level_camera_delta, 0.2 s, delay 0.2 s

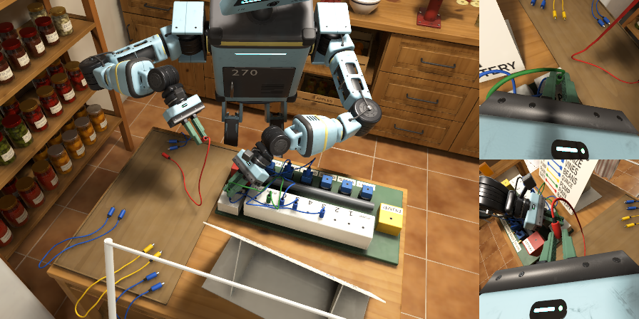R -107 796 821, 53 61 -59, -74 0 -67, 13. L -24 929 733, -65 64 -40, -52 -1 85, 13. Base. Camera 1023, 1 73 68, 100 -1 0

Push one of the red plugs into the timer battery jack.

R500500500500500500487 L504502493500500500487 B500500500
